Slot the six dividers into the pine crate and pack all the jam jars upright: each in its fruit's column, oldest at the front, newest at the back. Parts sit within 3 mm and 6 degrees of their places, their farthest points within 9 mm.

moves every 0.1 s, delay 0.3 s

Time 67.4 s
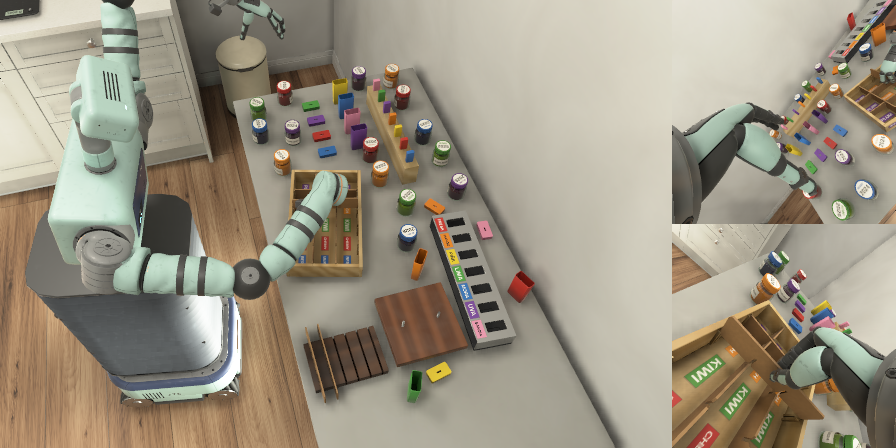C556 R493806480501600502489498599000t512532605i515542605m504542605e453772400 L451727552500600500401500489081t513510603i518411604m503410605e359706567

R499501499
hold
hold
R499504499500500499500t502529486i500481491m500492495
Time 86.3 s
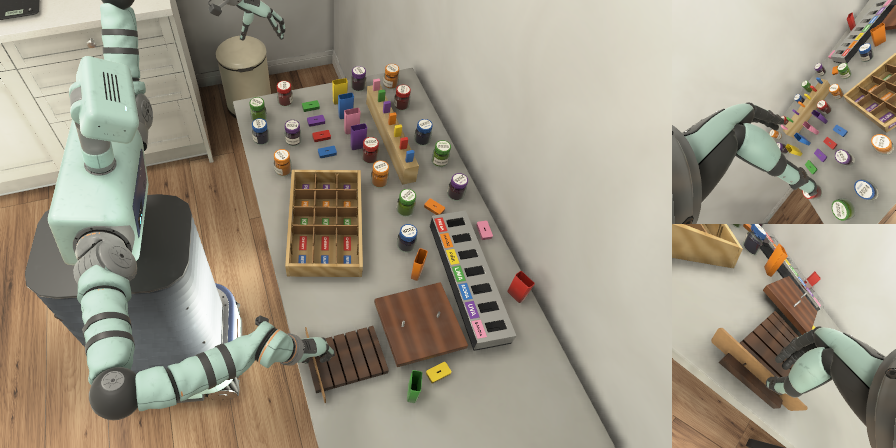C556 R490808368500600500595500530023t512522605i518557605m503556605e404750327 L451727552500600500401500489081t513510603i518411604m503410605e359706567

hold
R499498501
R499498501
hold
R499500500t500504500i500497500m500497500
R499507500t500506500i500494500m500495500
R499513500
R499514501t500505500i500494500m500495500
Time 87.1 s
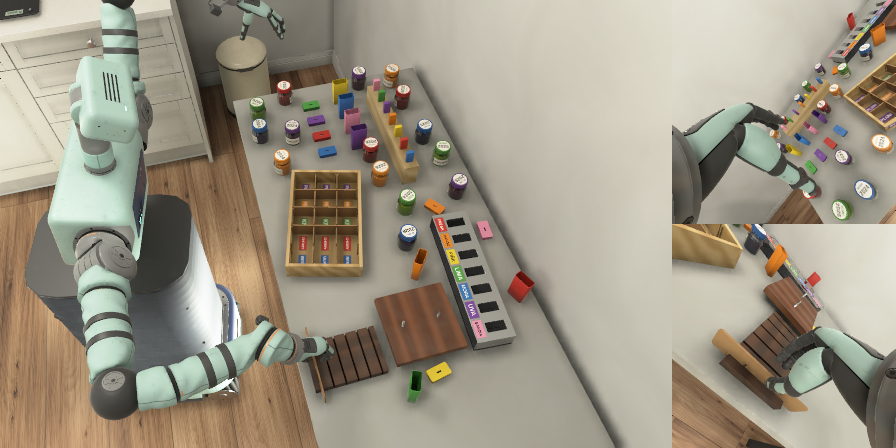C556 R490809369500600500595500530022t512522605i518556605m503556605e404750327 L451727552500600500401500489081t513510603i518411604m503410605e359706567

R498513500t500505500i500494500m500495500e504505501
R498507500t500505500i500494500m500495500e503502501
Rt500505500i500493500m500495500e503502501
Rt500505500m500495500
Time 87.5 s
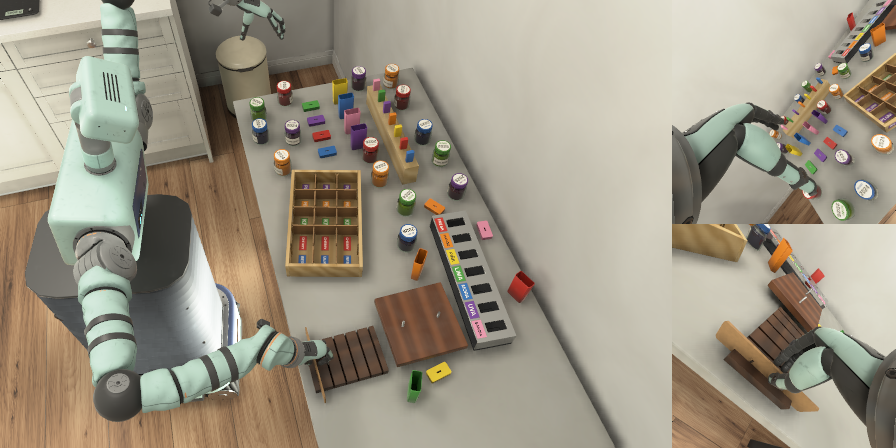C556 R490815369500600500595500530008t513529605i518549606m503550605e405753327 L451727552500600500401500489081t513510603i518411604m503410605e359706567

Ri500497499m500495500
Rt501506498i500494498m500499499
Rt501512495i499491496m501498498
Rt502517493i499488495m501496497
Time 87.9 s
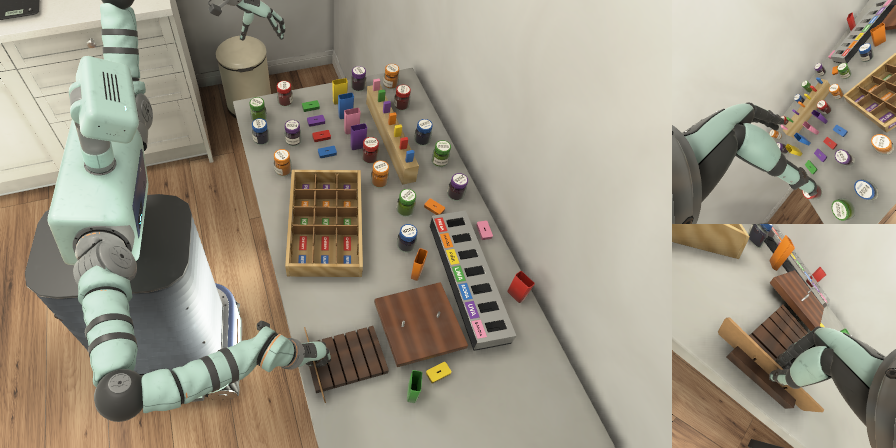C556 R490816369500600500595500530000t512532605i518545606m503545606e405753327 L451727552500600500401500489081t513510603i518411604m503410605e359706567

Rt502516493
Rt502516494i498487495m500495498
R499497500
R499492500
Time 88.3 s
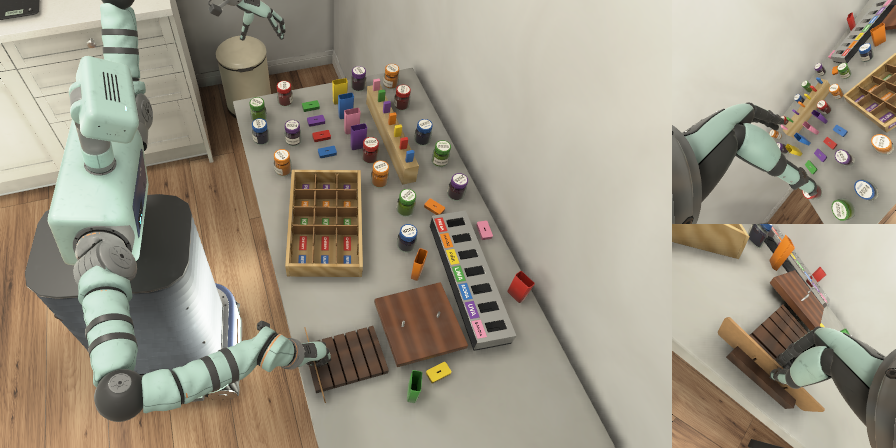C556 R490816369500600500595500530000t513534604i519544606m504545605e405753327 L451727552500600500401500489081t513510603i518411604m503410605e359706567

R499485500
R499477500
R499469500499499500500
R499460501499496500500
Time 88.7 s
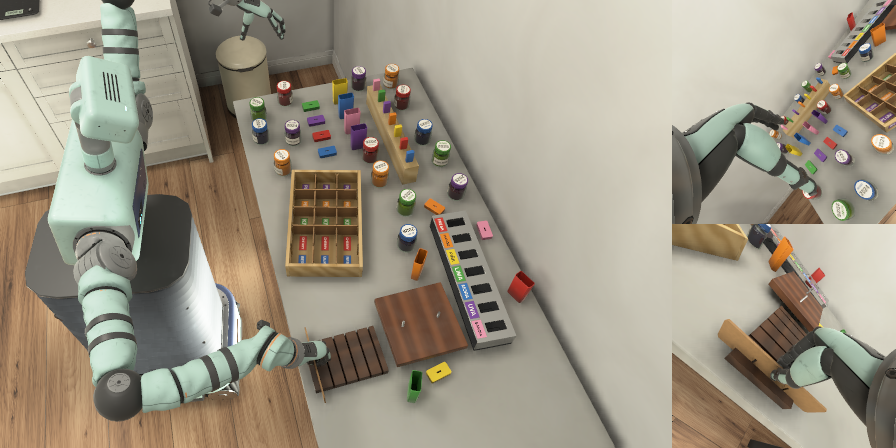C556 R490813369500600500595500530000t512533605i515543606m503544605e405751327 L451727552500600500401500489081t513510603i518411604m503410605e359706567

R499453503500492500500
R499452511500487500500
R500458521499483499500
R501474534499481499500
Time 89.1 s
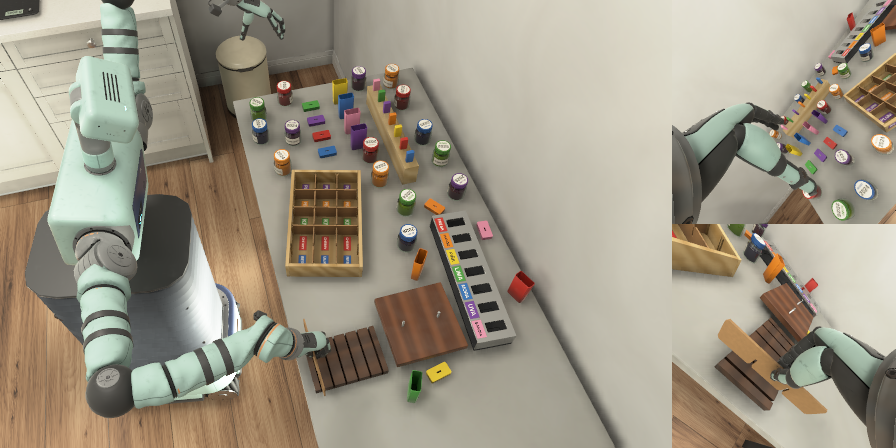C556 R490796369501600500593500536000t512533605i515543606m503544605e403746328 L451727552500600500401500489081t513510603i518411604m503410605e359706567

R502488545500481499500
R502495549500482499500
R502498550499482499500
R502499550499482499500e534514518
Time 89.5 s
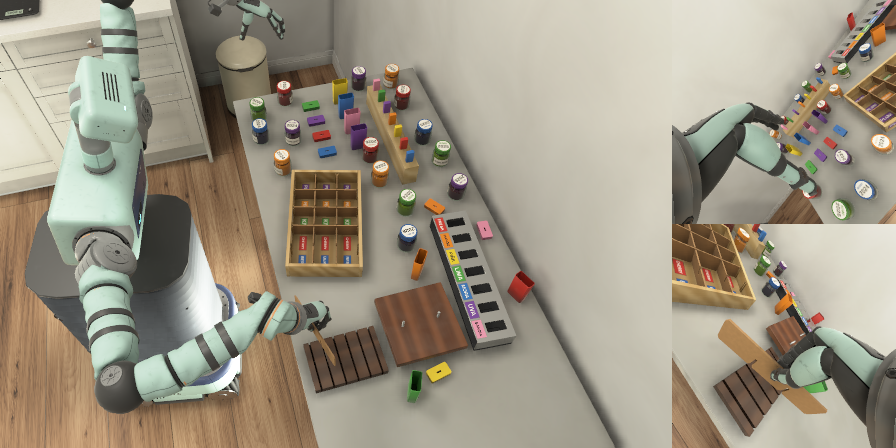C556 R491785383502600499580499560000t512533605i515543606m503544605e410748330 L451727552500600500401500489081t513510603i518411604m503410605e359706567

R501499550500481499500e532512520
R501498550500481499500
R501498550500482499500t502517493m500496498
R502499550500482499500
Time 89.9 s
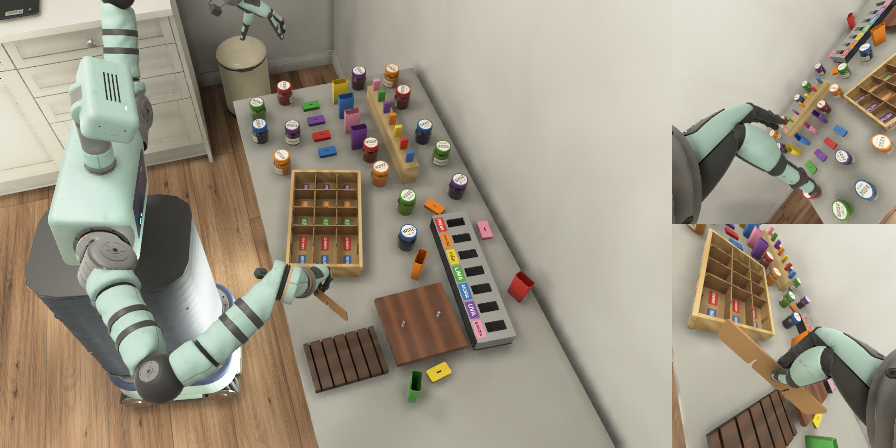C556 R492784405504600498560499580000t512533605i515543606m503544605e424755338 L451727552500600500401500489081t513510603i518411604m503410605e359706567

R502499549500482498500
R502500549500482498500
R501502548499481499500
R501513543499481499500
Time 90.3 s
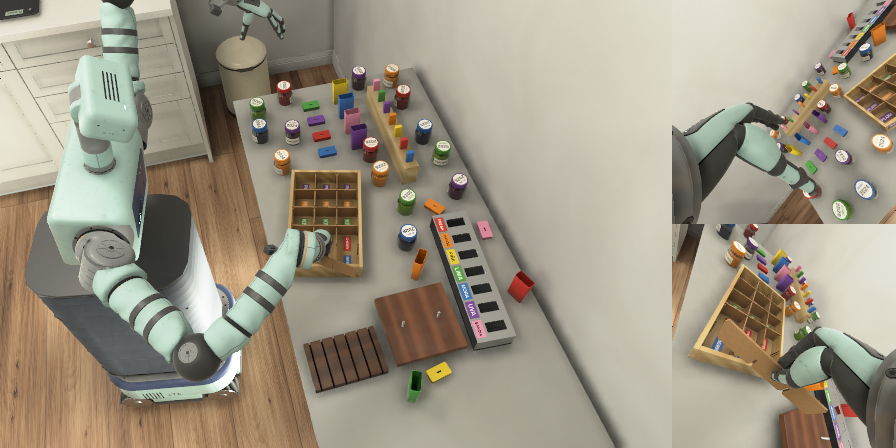C556 R492784428506600499535499594000t511533604i515544606m503544605e438759352 L451727552500600500401500489081t513510603i518411604m503410605e359706567

R501524535500483498500
R500529520500486498500
R499527507500490499500
R498515501501495499500
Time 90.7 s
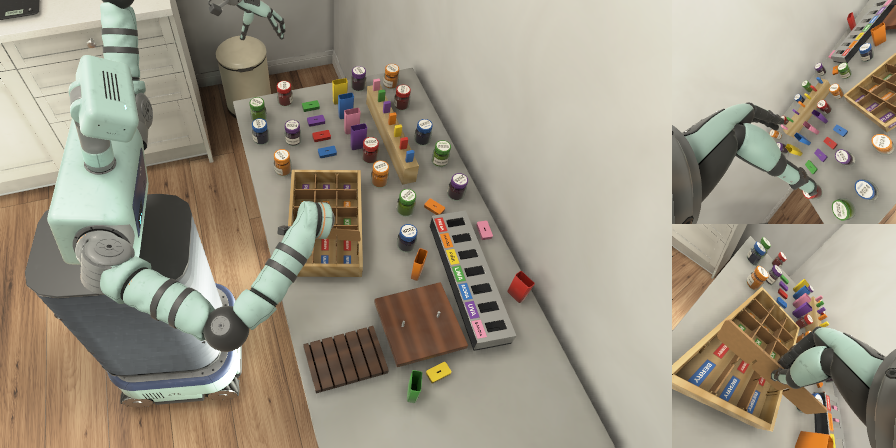C556 R493791447508600499507500600000t511533604i515544606m503544605e448765368 L451727552500600500401500489081t513510603i518411604m503410605e359706567

R498504499
R499499499500500500500
R499498499
hold
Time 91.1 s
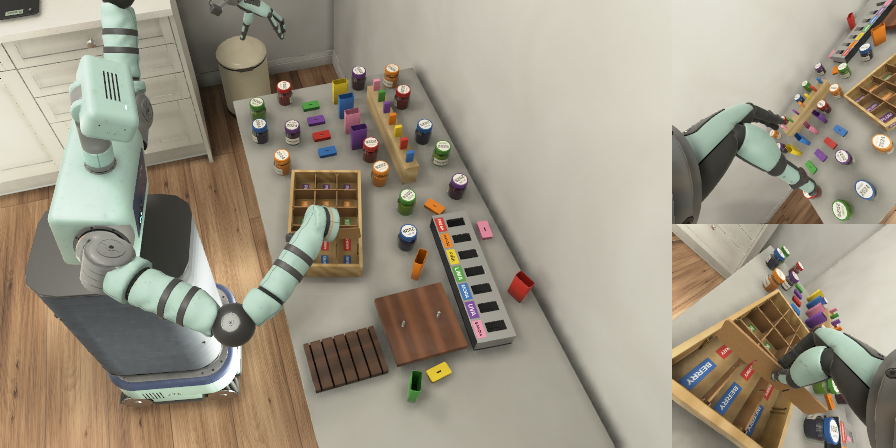C556 R493799449509600500498500600000t511533604i515544606m503544605e448770370 L451727552500600500401500489081t513510603i518411604m503410605e359706567

hold
hold
hold
R499498498
hold
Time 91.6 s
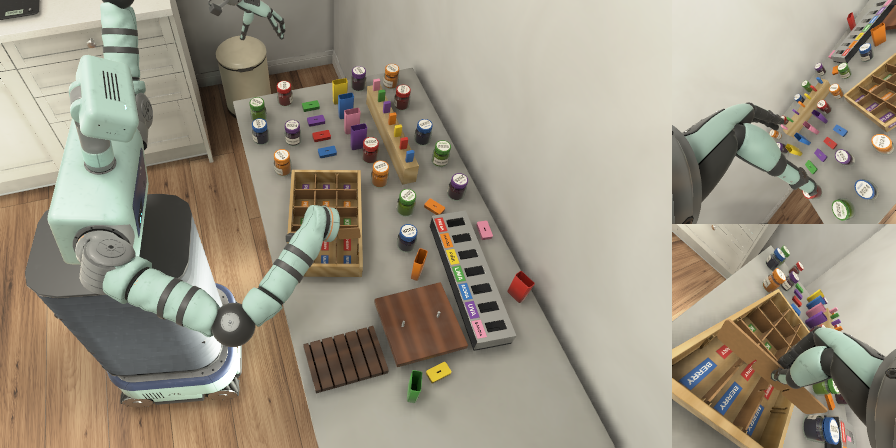C556 R493798449509600500498500600000t511533604i515544606m503544605e448770370 L451727552500600500401500489081t513510603i518411604m503410605e359706567

Ri501487494m500497498
hold
hold
R498499500502499503500
R497499501503499505500
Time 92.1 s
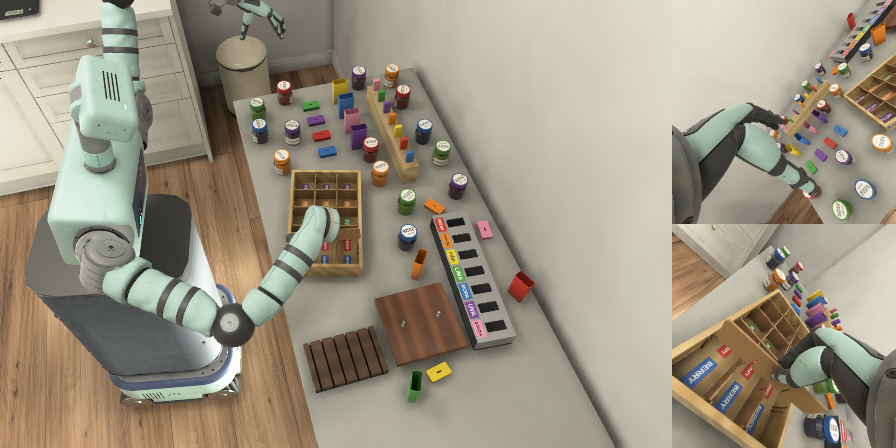C556 R493798449509600500498500600000t511533604i514543605m503544605e448770370 L451727552500600500401500489081t513510603i518411604m503410605e359706567

R498503500502499504500
R499508499
R499509499
R499509499
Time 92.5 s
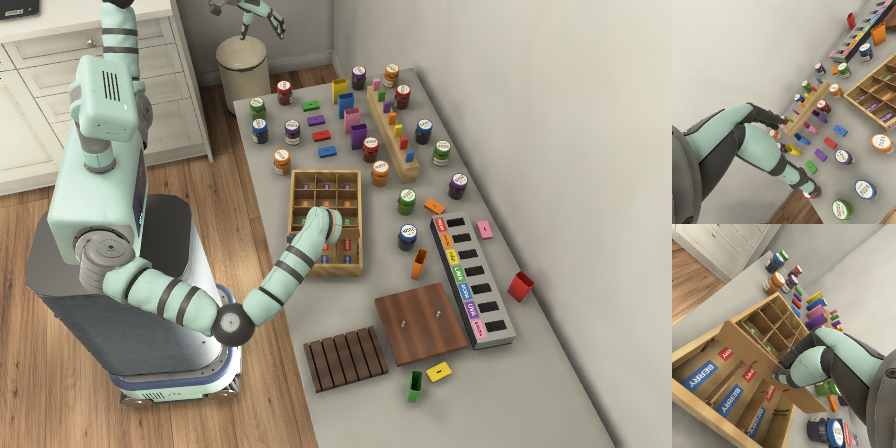C556 R493799449504600503497498600000t511534604i514544605m503545605e448771371 L451727552500600500401500489081t513510603i518411604m503410605e359706567

R499507500
R498505500
R498503499
R498501499
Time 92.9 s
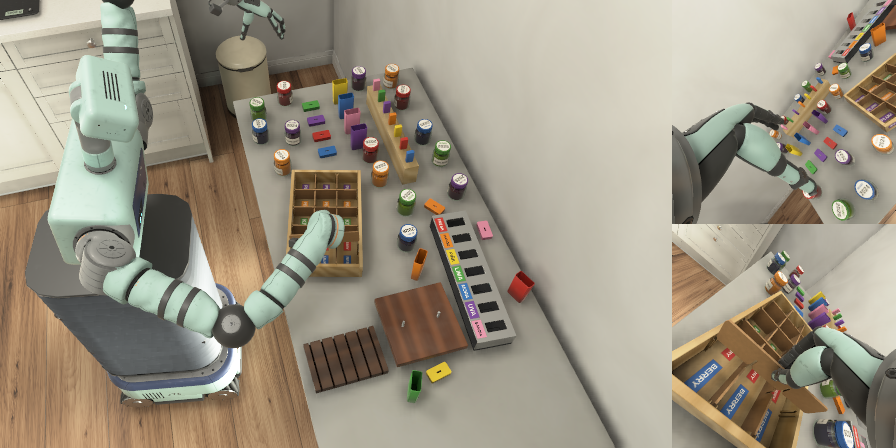C556 R493803449503600503496497600000t511534604i514544605m503545605e448773371 L451727552500600500401500489081t513510603i518411604m503410605e359706567

R498500499500500502500
R499501499500500505500
R501503500500500506500
R501504500500500505500
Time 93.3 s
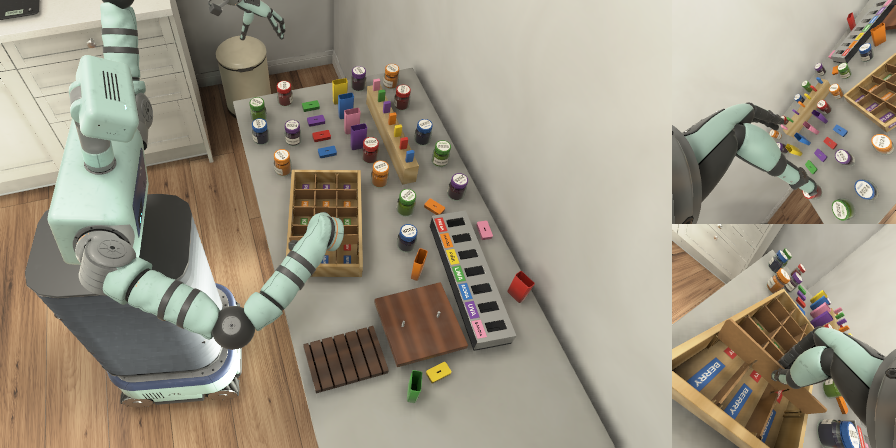C556 R492805449503600503496497600000t511534604i514544605m503545605e447774371 L451727552500600500401500489081t513510603i518411604m503410605e359706567

R500505499500500503500
R499507499
R499505499
R500502499
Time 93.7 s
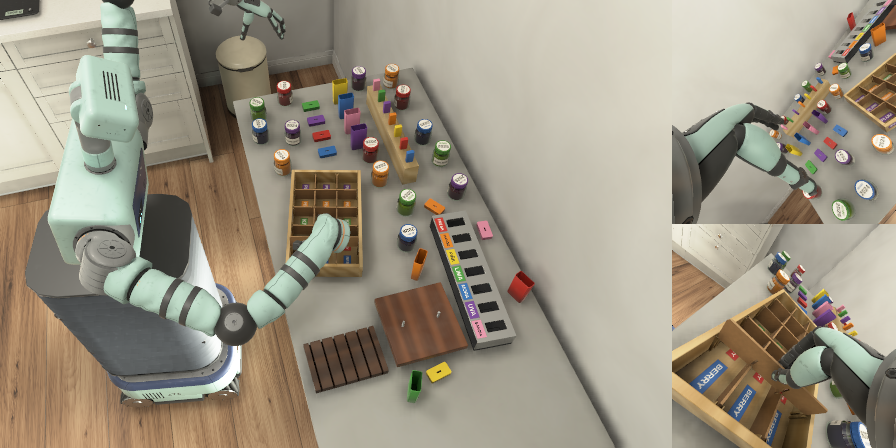C556 R493807449495600503496497600000t511534604i514544605m503545605e448775373 L451727552500600500401500489081t513510603i518411604m503410605e359706567

hold
hold
R499505499t503520491i502483493m501496499
R499509498501500500500t505532482i501475486m501492496
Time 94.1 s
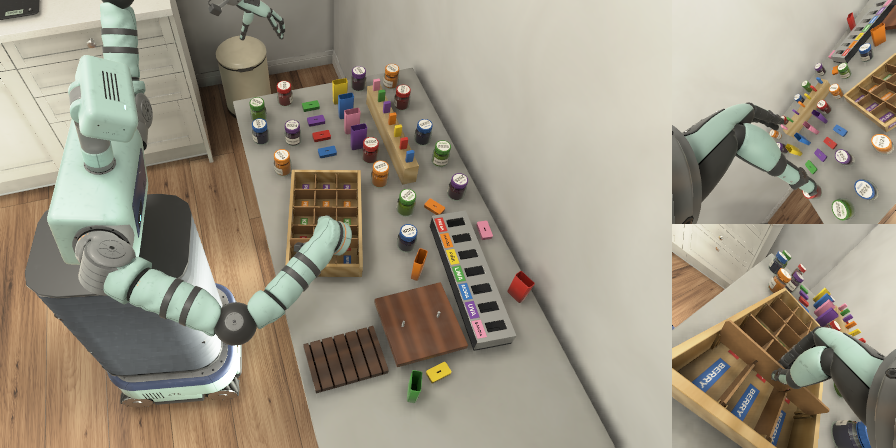C556 R493809449494600503496497600000t511534604i514544605m503545605e448775373 L451727552500600500401500489081t513510603i518411604m503410605e359706567

R500511498t507538474i499470481m502488494
R499513499i497471482
R499512499t506538474m502490495
R499509499500500500500i496472483
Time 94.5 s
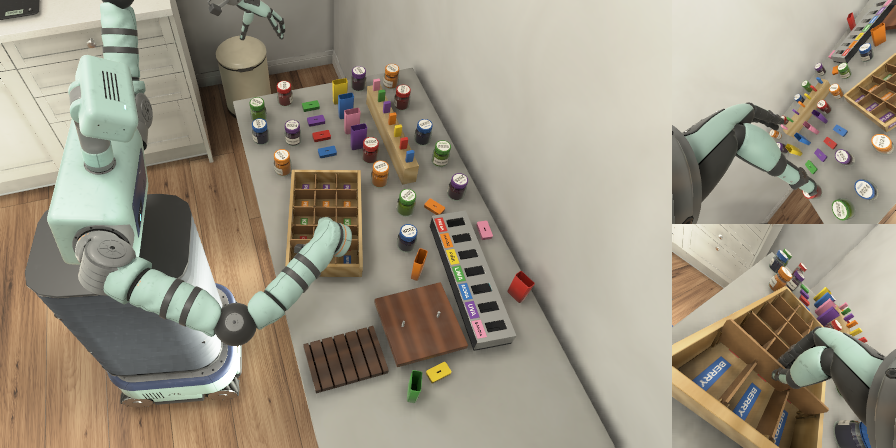C556 R493811449494600504497496600000t511535604i517544606m502544605e448778373 L451727552500600500401500489081t513510603i518411604m503410605e359706567

R498506499
R498504499
hold
hold
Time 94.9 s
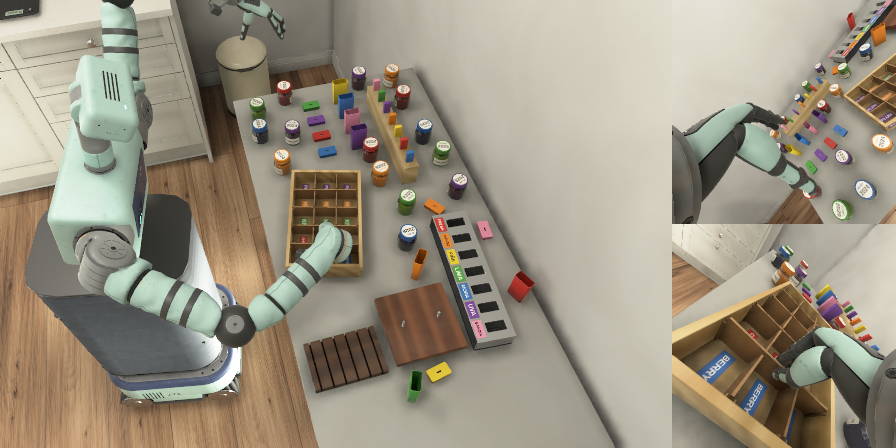C556 R493816449494600504497496600000t512535604i518543606m501544605e447780374 L451727552500600500401500489081t513510603i518411604m503410605e359706567

R499501499
R499499499
hold
hold
hold
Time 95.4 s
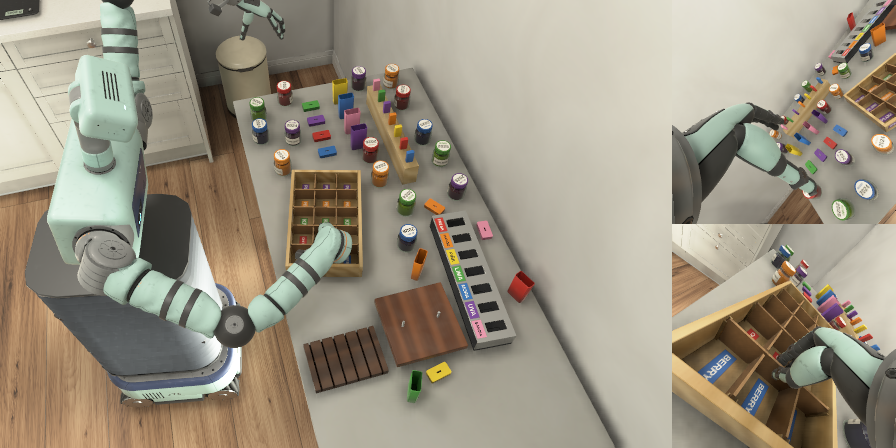C556 R493816449494600504497496600000t512535604i518544606m501544605e447780374 L451727552500600500401500489081t513510603i518411604m503410605e359706567

L499498500
L499497506498499498500
L500494517495496496500
Ri496471482m503489494 L502493530492494493500
L504494541490492491500
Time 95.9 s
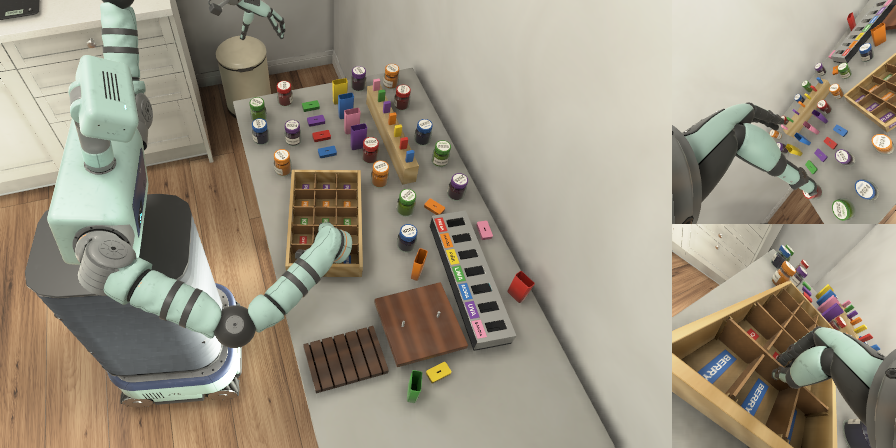C556 R493816449494600504497496600000t512535604i518544606m501544605e447780374 L451727553501600499401501488081t513510603i518411604m503410605e359707568

L507499549487490490500
L511508554484489490500
L518519555482489492500
L528532549481490494500e526548522
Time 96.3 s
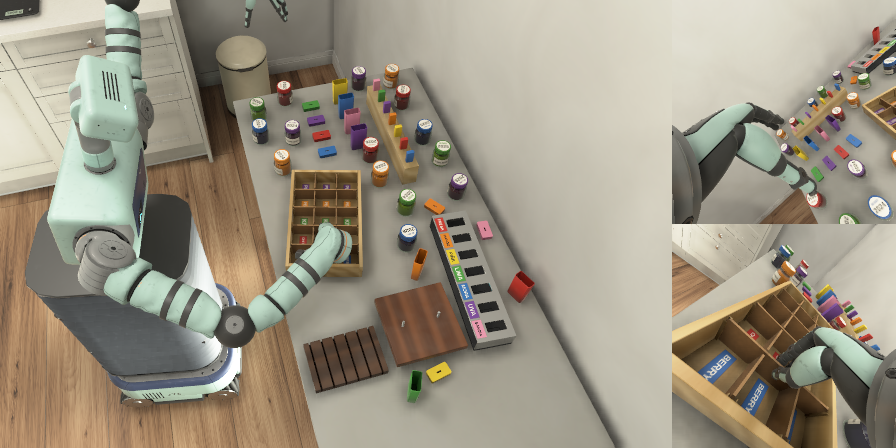C556 R493816449494600504497496600000t512535604i518544606m501544605e447780374 L454725570515598484404511476081t513510603i518411604m503410605e358718578

L540545536481491496500e539555519
L554554516482494499500e553554511
L566558493486498502500e563546499
L573558470491501505500e571538485
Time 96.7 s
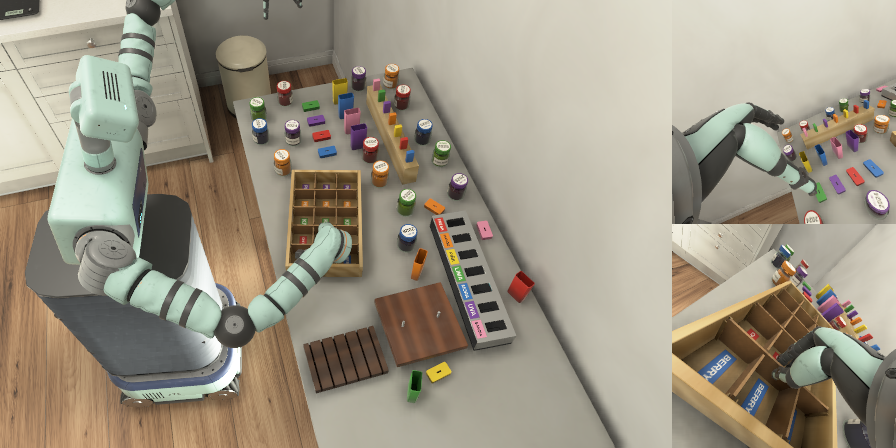C556 R493816449494600504497496600000t511535604i518544606m501544605e447780373 L466739591528587459409510459081t513510603i518411604m503410605e369739588

L574556451498504507500
L571549437506507507500
L564542425512509507500
Ri496470481m503488493 L554531418516511507500
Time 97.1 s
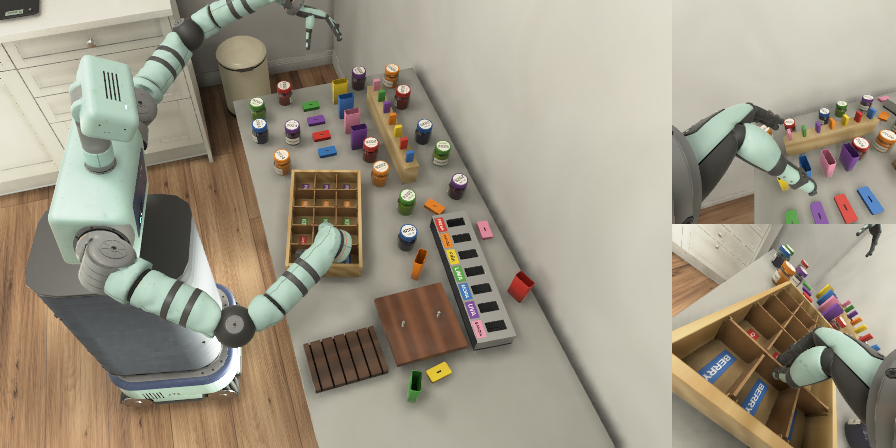C556 R493816449494600504497496600000t512535604i518544606m501544605e447780373 L497764581521581446409497460081t513510603i518411604m503410605e399757583

L543520416519511505500
L533510419520510503500
Rt506537475m500487492 L524502426520510501500
L516496436520509500500
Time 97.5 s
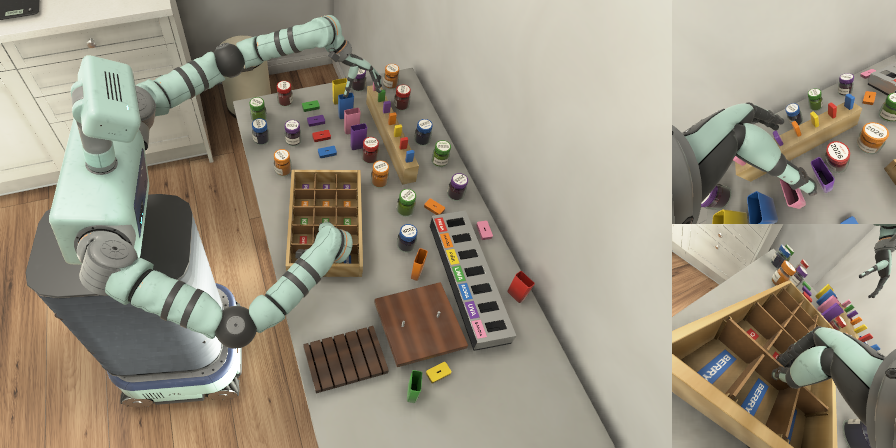C556 R493816449494600504497496600000t512535604i518544606m504544605e447780373 L522780549504593463404493474081t513510603i518411604m503410605e426759561

L510493448518507499500
L505492461514505498500e511486463
L502493473509504498500
L500495486505502499500
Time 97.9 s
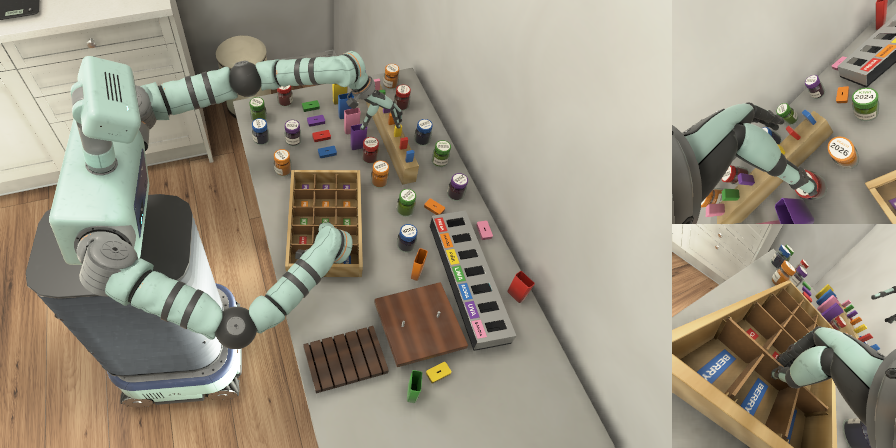C556 R493816449494600504497496600000t512535604i518544606m504544605e447780373 L532780522499600491401497486081t513510603i518411604m503410605e438753538

hold
hold
hold
L497498500
